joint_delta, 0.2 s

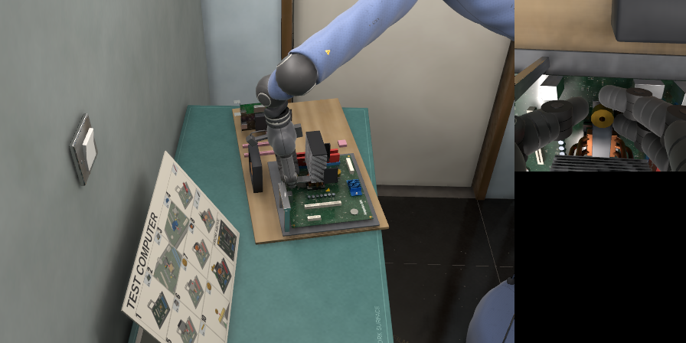R joints 121 1 -131 68 -71 52 -130, 879 36 863, -16 0 -99, 18 -98 -3, 16, tips 0 -22 175, 15 8 173, -15 24 178. Torso joints 424. Base. Camera 830 1218 1939, 8 -74 -67, -100 -9 -3

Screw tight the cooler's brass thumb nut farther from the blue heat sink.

R501501499500500500499506t500499502i500512504m500498500 B500500500
